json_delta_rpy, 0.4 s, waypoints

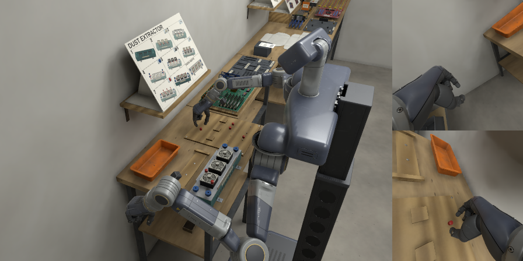R 560 -271 40, 0 0 -100, 71 71 0, 19, tips 15 23 125, 15 71 125, 6 44 74, -10 41 66, -21 39 59. L 418 464 153, -1 0 -100, -100 1 1, 11, tips 15 -29 125, 15 -65 126, 7 -44 74, -10 -40 66, -21 -39 60. Base. Camera -69 1030 1064, 36 -72 -59, -90 -45 -1

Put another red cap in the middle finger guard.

{"right": {"position": {"x": 1.7, "y": -0.8, "z": -20.5}, "rotation": {"roll": -0.1, "pitch": 0.1, "yaw": 0.1}, "grip": 0.06, "thumb": {"thumb_x": 0.1, "thumb_y": 10.1, "thumb_z": 0.0}, "index": {"index_x": 0.1, "index_y": -9.8, "index_z": 0.1}, "middle": {"middle_x": 0.1, "middle_y": 0.0, "middle_z": 0.1}, "ring": {"ring_x": 0.0, "ring_y": 0.0, "ring_z": 0.1}, "little": {"little_x": 0.2, "little_y": 0.0, "little_z": 0.1}}, "left": {"position": {"x": 0.3, "y": 0.0, "z": -0.1}, "thumb": {"thumb_x": 0.6, "thumb_y": -0.1, "thumb_z": -0.2}, "index": {"index_x": -0.1, "index_y": 0.1, "index_z": 0.0}, "middle": {"middle_x": -0.1, "middle_y": -0.2, "middle_z": 0.2}, "ring": {"ring_x": 0.0, "ring_y": 0.1, "ring_z": 0.0}, "little": {"little_x": 0.7, "little_y": -0.1, "little_z": 0.0}}, "base": {"forward": 0.0, "left": 0.1, "turn_left": 0.0}}
